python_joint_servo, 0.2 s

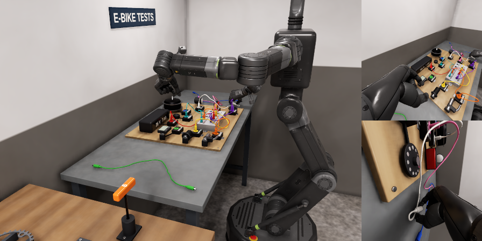R joints 31 75 -88 118 -21 -66 63, 332 -424 835, 22 -65 -73, 95 30 2, 11, tips 15 29 124, 15 65 126, 6 43 74, -10 40 66, -21 39 59. L joints 77 76 -75 77 133 -75 -24, 435 397 1114, -29 -50 -82, -86 51 0, 11, tips 15 -29 125, 15 -66 126, 6 -43 74, -10 -40 66, -22 -39 59. Torso joints 390. Base. Camera -10 1461 1421, 35 -87 -35, -93 -36 -2
right.servo_j([0.535, 1.303, -1.530, 2.064, -0.361, -1.145, 1.099])
right.gripper.move(0.011)
right.move_thumb(0.015, 0.029, 0.124)
right.move_index(0.015, 0.065, 0.126)
right.move_middle(0.006, 0.043, 0.074)
right.move_ring(-0.010, 0.040, 0.066)
right.move_little(-0.021, 0.039, 0.059)
left.servo_j([1.349, 1.331, -1.301, 1.342, 2.318, -1.308, -0.413])
left.gripper.move(0.011)
left.move_thumb(0.015, -0.029, 0.125)
left.move_index(0.015, -0.066, 0.126)
left.move_middle(0.006, -0.043, 0.074)
left.move_ring(-0.010, -0.040, 0.066)
left.move_little(-0.022, -0.039, 0.059)
torso.move(0.390)
base.move(0.000, 0.000, 0.000)

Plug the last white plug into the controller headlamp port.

right.servo_j([0.539, 1.322, -1.525, 2.083, -0.357, -1.139, 1.095])
right.gripper.move(0.010)
right.move_thumb(0.016, 0.028, 0.124)
right.move_index(0.015, 0.066, 0.126)
right.move_middle(0.006, 0.043, 0.075)
right.move_little(-0.021, 0.039, 0.060)
left.move_thumb(0.015, -0.028, 0.125)
left.move_index(0.015, -0.065, 0.125)
left.move_little(-0.021, -0.039, 0.059)
